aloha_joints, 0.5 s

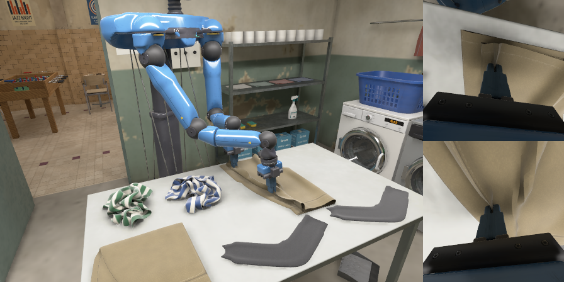R joints -11 27 68 0 -87 41, 623 -108 868, 15 2 -99, 49 87 9, 3. L joints -38 1 104 -2 -105 8, 371 -5 865, 3 2 -100, 50 86 3, 2. Torso joints 738. Base. Camera 961 -963 1476, -56 73 -39, 80 60 -3
[-0.671, 0.025, 1.813, -0.036, -1.825, 0.134, 0.02, -0.198, 0.480, 1.179, -0.005, -1.510, 0.719, 0.03, 0.738, 0.000, 0.000, 0.000]

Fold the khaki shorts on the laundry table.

[-0.800, 0.032, 1.815, -0.118, -1.831, 0.245, 0.01, -0.090, 0.339, 1.375, 0.191, -1.425, 0.594, 0.00, 0.738, 0.000, 0.000, 0.000]
